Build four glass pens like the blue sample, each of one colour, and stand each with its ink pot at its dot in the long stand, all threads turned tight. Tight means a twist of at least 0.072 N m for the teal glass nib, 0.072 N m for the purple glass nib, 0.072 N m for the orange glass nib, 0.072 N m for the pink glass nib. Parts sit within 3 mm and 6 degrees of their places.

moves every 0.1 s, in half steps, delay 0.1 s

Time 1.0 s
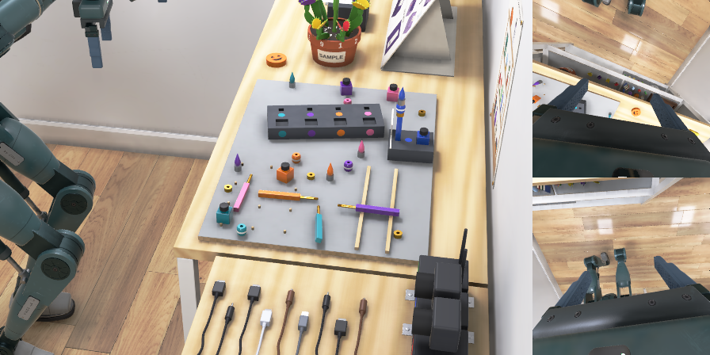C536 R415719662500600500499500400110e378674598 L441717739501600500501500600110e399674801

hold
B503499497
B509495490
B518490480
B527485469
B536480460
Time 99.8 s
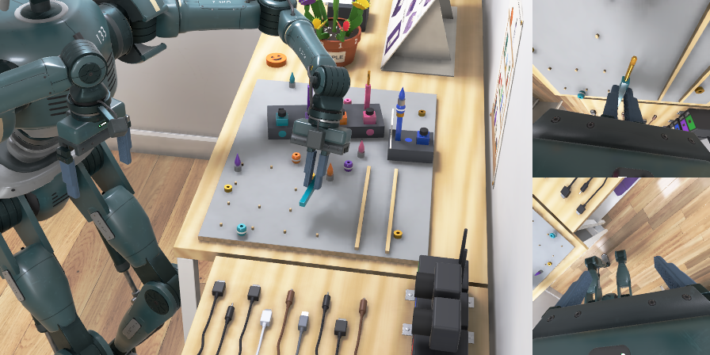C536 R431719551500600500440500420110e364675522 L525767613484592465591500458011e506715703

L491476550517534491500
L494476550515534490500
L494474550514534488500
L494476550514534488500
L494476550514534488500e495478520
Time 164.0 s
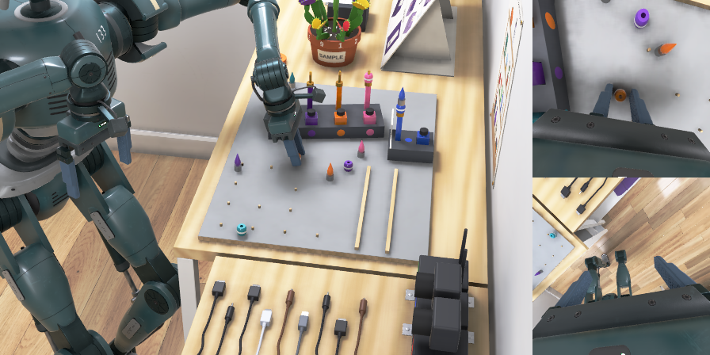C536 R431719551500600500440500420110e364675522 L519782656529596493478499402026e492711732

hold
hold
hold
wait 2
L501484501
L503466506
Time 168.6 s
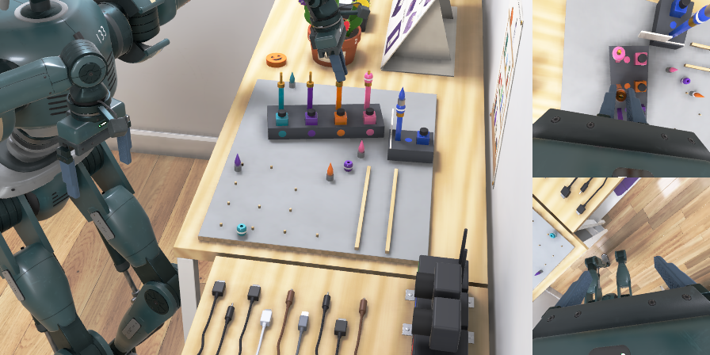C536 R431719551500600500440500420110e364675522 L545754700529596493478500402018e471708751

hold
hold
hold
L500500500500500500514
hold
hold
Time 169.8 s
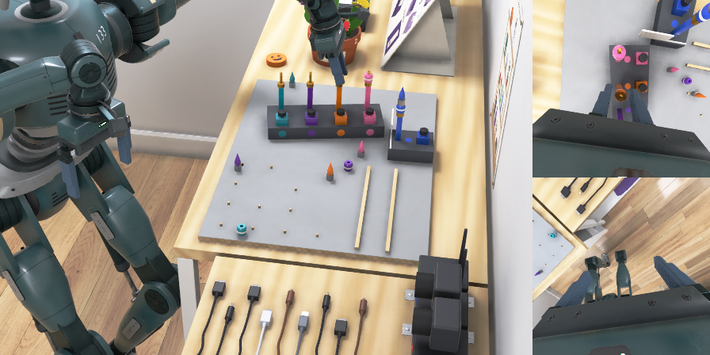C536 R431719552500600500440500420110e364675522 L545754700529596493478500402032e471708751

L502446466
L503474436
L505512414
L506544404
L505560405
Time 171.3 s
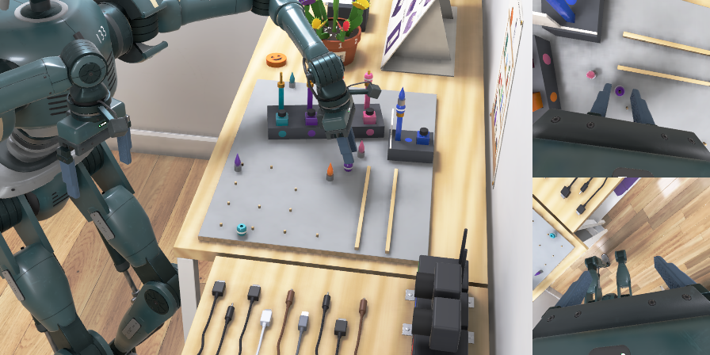C536 R431719551500600500440500420110e364675522 L548775648529596494478500402035e500710719

hold
hold
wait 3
L500506500
L500514500
L500524500
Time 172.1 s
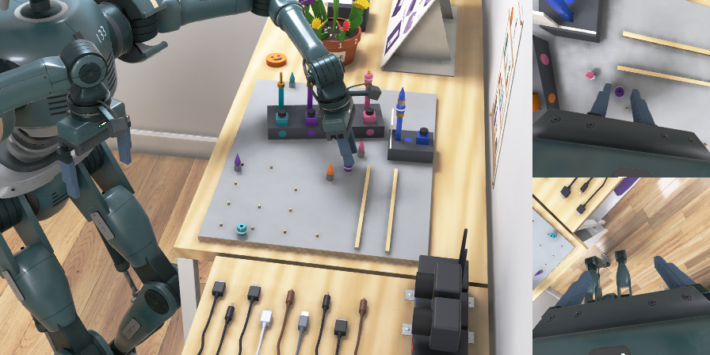C536 R431719552500600500440500420110e364675522 L548776648529596493478500402035e500711719

L500528500501500499500
L500524500
L500516500
hold
hold
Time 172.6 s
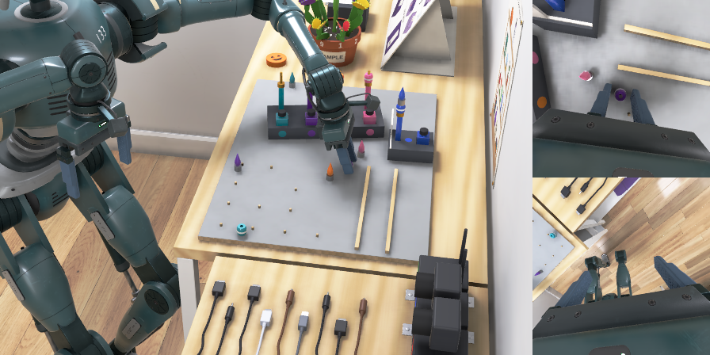C536 R431719551500600500440500420110e364675522 L548781648529596494478501402035e501712718

L500500500500500500465
hold
hold
hold
hold
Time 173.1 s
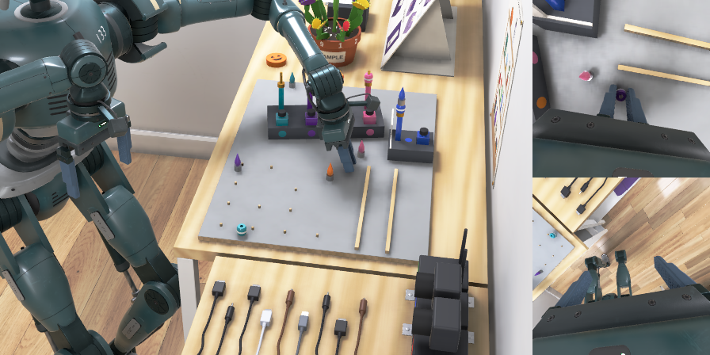C536 R431719551500600500440500420110e364675522 L548781648529596494478501402018e501713718

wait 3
L500484500
L497466506
L489450526
L478442549
L472438564
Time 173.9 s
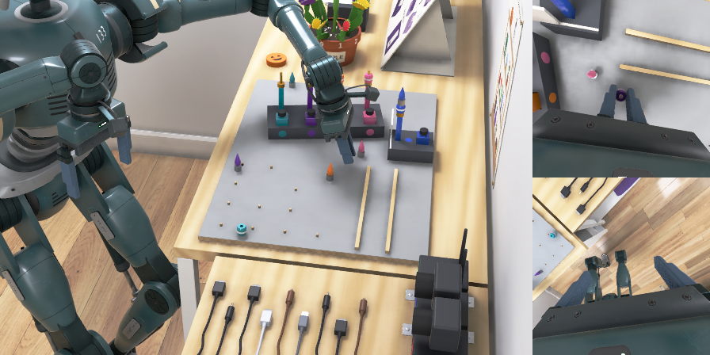C536 R431719551500600500440500420110e364675522 L547775651529595494478501402018e499711722

L468438574
L465440577
L464438579
L465440577
L466440579
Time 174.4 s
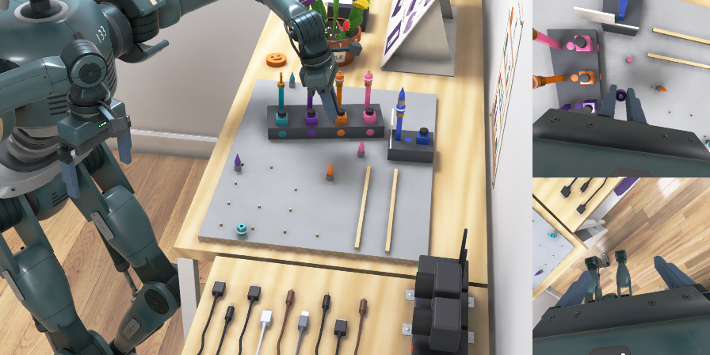C536 R431719552500600500440500420110e364675522 L537756672530595494478500402018e482707743

L466440579500500503500
L465442580
L465456577e433514538
L468472574e436520533
L477496553
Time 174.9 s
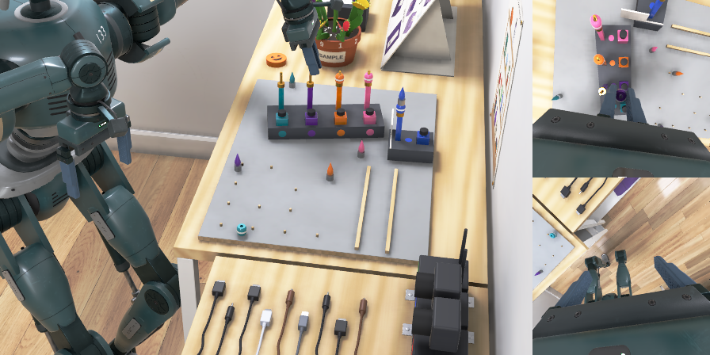C536 R431719551500600500440500420110e364675522 L528743692529596494478500402018e467708753

L488514530
L495522511
L497520503
L499512501
hold
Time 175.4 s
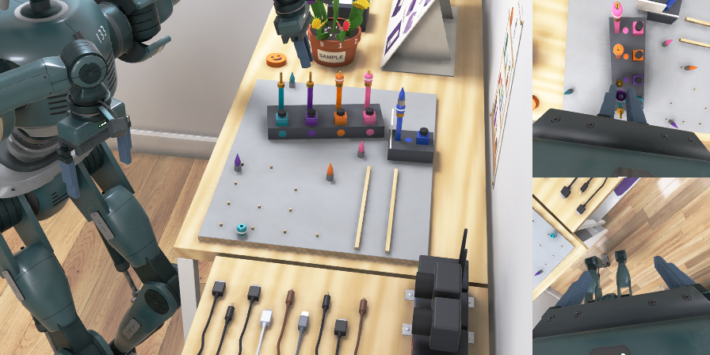C536 R431719551500600500440500420110e364675522 L525746700528596494478500402018e459710757

hold
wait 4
L507500498
L514502500
L516502498
L513502498
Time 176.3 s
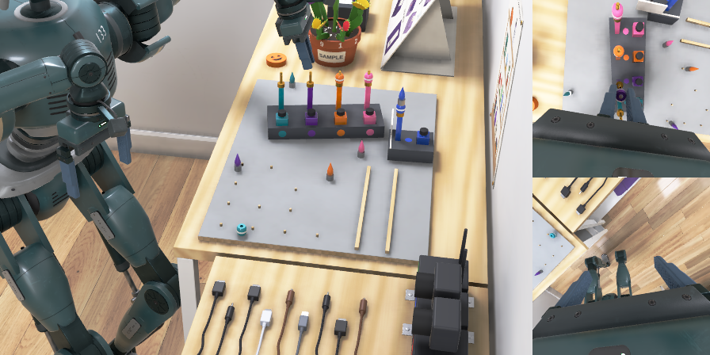C536 R431719551500600500440500420110e364675522 L527746700528596494478500402018e461710756

L508506500
L503510500
L500522500
L500532500
L500524500
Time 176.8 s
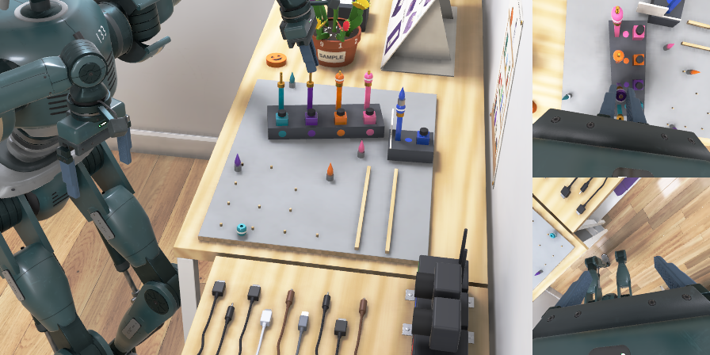C536 R431719551500600500440500420110e364675522 L528749699529596494478500402018e461709756

hold
hold
hold
L500504500
L500508500
L500514500
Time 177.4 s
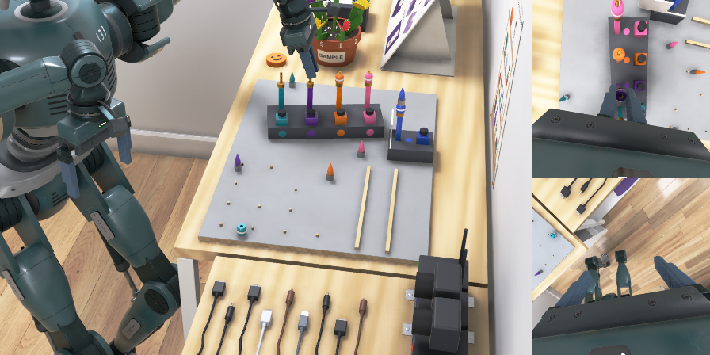C536 R431719551500600500440500420110e364675522 L528752699529596494478500402018e460709756

L499516499
L497514500
L499510501
hold
hold
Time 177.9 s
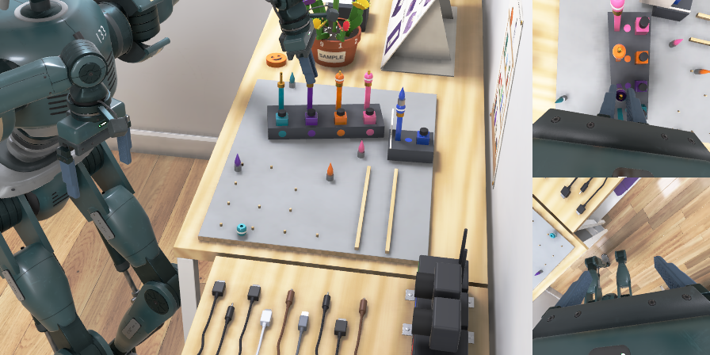C536 R431719552500600500440500420110e364675522 L528755699529596494478500402018e460709756

L500502500500500500514
hold
hold
hold
hold
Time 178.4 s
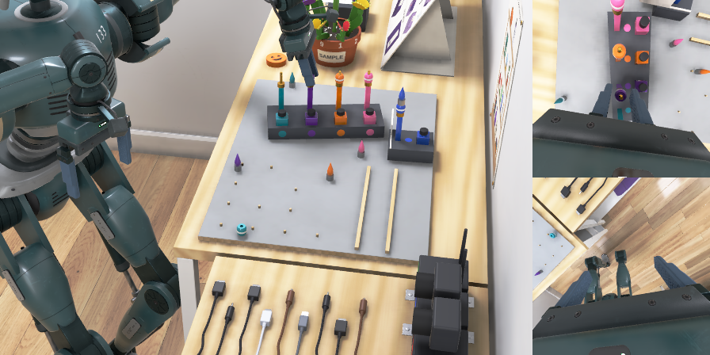C536 R431719551500600500440500420110e364675522 L528756699529596494478500402032e460709756

hold
L500480500
L500458497500500500503
L494448483500498503500
L488452466502496504500
L477472437502494507500
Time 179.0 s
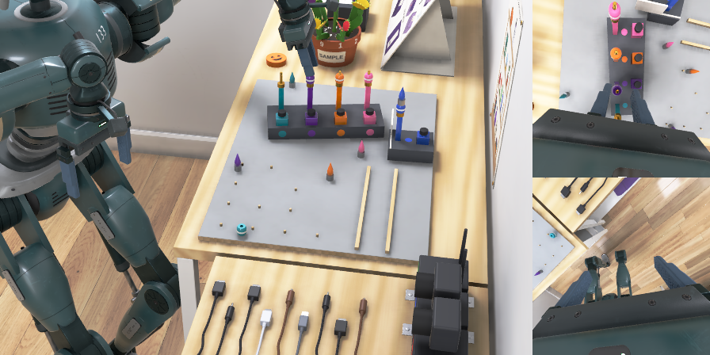C536 R431719552500600500440500420110e364675522 L527747697528596494479500402035e461709756

L470494413502494507500
L464514402502494507500
L462526403502494507500
L464530405500494508500
L464532402500492508500
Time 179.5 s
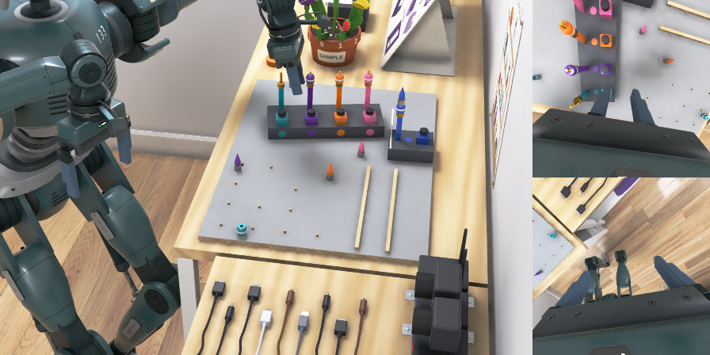C536 R431719552500600500440500420110e364675522 L518748673522598497485501401035e478707746

Re500500500 L464532402500492508500e572494425
L462532400500494508500e569492416
L464528402500494506500
L462530403500494508500
L464530405500492508500
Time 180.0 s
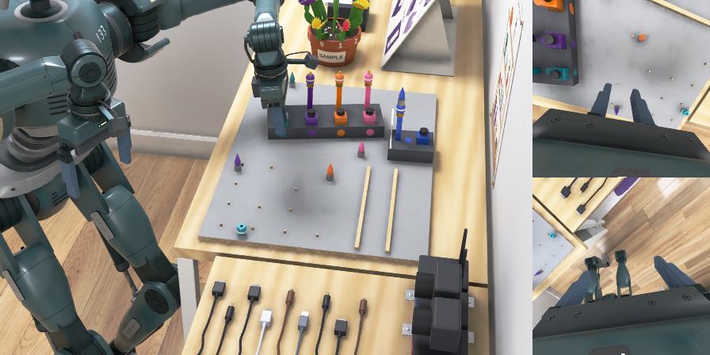C536 R431719552500600500440500420110e364675522 L508757647515599499491501400035e497705725

L465530403499492507500
L464532402499494507500e533510396
L465530403499494507500e523510395
L464530402499494507500e516512396
L464530402499494507500e508514394
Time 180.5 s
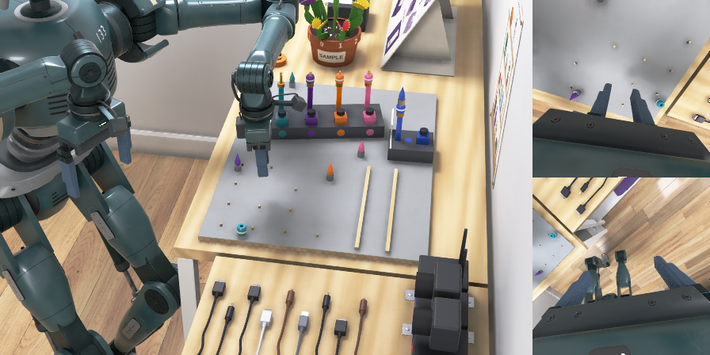C536 R431719552500600500440500420110e364675522 L499765620507600500498500400035e508708697

L464530405500494508500
L465530406499494507500
L471528420499494504500
L479526441499496504500
L488520466
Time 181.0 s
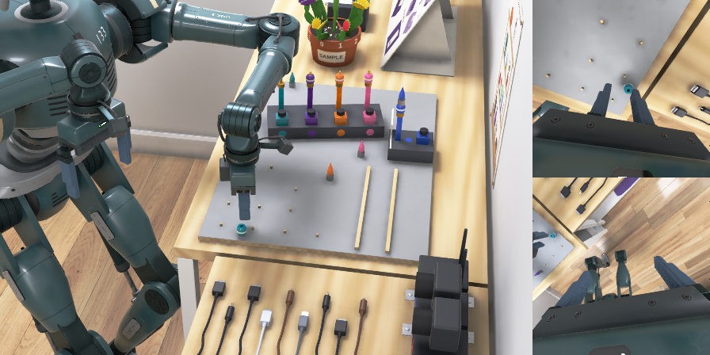C536 R431719551500600500440500420110e364675522 L490773596501600501503501400035e508713671

L495512487499498501500
L499506499
hold
hold
hold
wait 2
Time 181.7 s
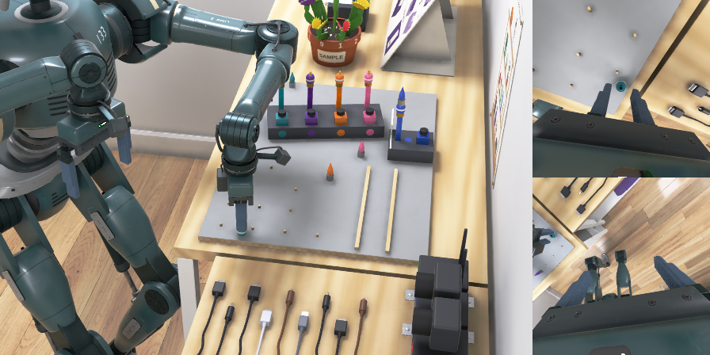C536 R431719551500600500440500420110e364675522 L489776593500600500505500400035e507715667

hold
L500506500
L500514500
L500524500
L500528500
L500524500
L500516500
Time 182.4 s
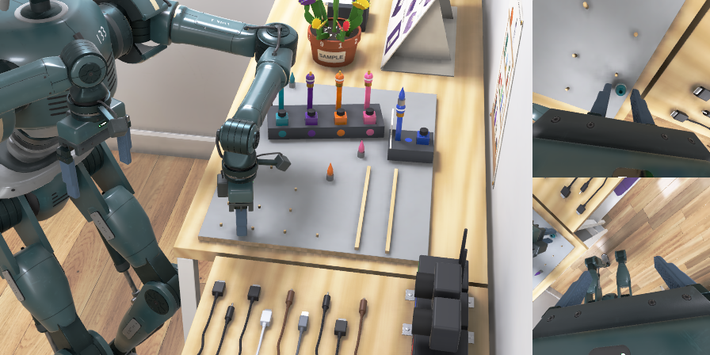C536 R431719551500600500440500420110e364675522 L489780593500600500505500400035e506717666

L500508500
hold
hold
L500500500500502500465
hold
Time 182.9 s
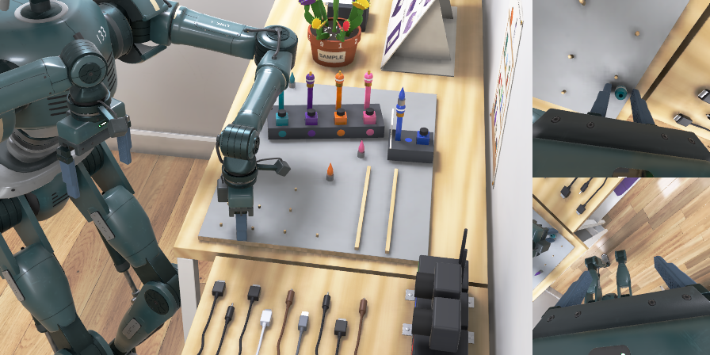C536 R431719551500600500440500420110e364675522 L489782593500600500504500400035e506718666

L500500500500500500500
hold
hold
hold
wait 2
L501480501
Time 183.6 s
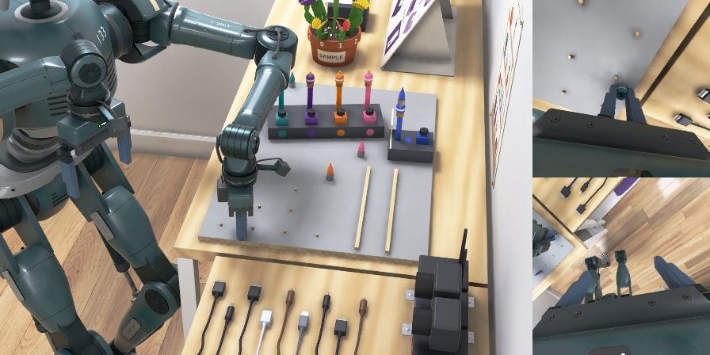C536 R431719551500600500440500420110e364675522 L489782593500600500504500400017e506718666

L502458507
L505442530500504500500
L510438556500506500500
L516448582500506500500
L518460597501508501500
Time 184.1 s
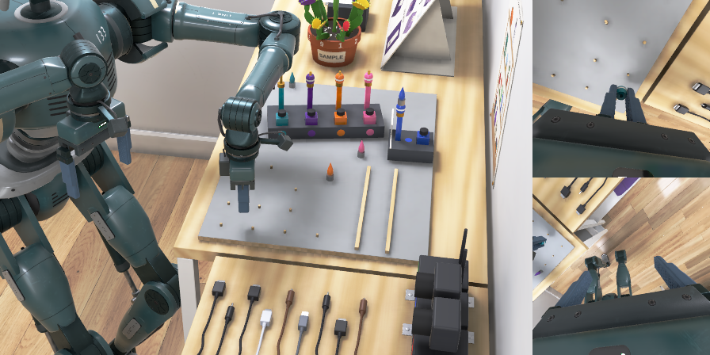C536 R431719551500600500440500420110e364675522 L490770602500600499501499400017e508713673

L518468606501508501500
L517472607501508501500e493478612
L518474609501506501500
L518474606501506501500
L518476606501508501500
